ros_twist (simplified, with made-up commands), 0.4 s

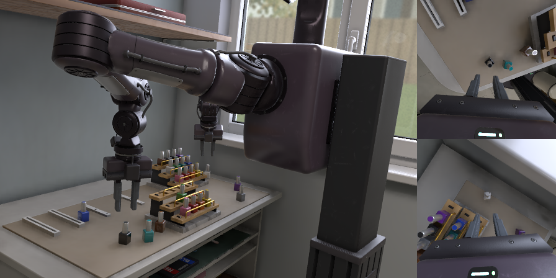R 613 -324 132, 20 -29 -93, -72 -70 6, 29. L 346 279 117, 0 0 -100, -35 -94 0, 29. Base. Camera -401 857 470, 64 -75 -18, -74 -66 9

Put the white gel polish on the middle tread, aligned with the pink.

right_twist: {linear: {x: 0.077, y: -0.133, z: -0.040}, angular: {x: -0.08, y: -0.25, z: -0.21}}
right_gripper: {position: 0.029}
left_twist: {linear: {x: 0.000, y: -0.001, z: 0.000}, angular: {x: 0.00, y: 0.00, z: 0.00}}
left_gripper: {position: 0.029}
cmd_vel: {linear: {x: 0.000, y: 0.000}, angular: {z: 0.000}}
